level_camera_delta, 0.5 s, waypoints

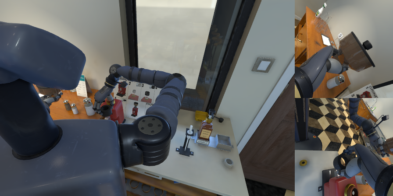R -228 517 590, 1 100 0, -77 1 -64, 52, tips 15 13 124, 24 80 125, 6 80 125, -10 43 56, -22 42 51. L -496 459 655, 47 4 88, 88 -4 -47, 18, tips 18 -38 124, 24 -80 129, 3 -63 127, -13 -113 120, -31 -111 98. Base. Camera 763, 0 59 80, 100 0 0

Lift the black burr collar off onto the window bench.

R501617453500528501486t503538489i498480497m500481494r500499500l501499500 L500500500500500500485t503481494i499511499m500504499r500500500l500499499 B500500500
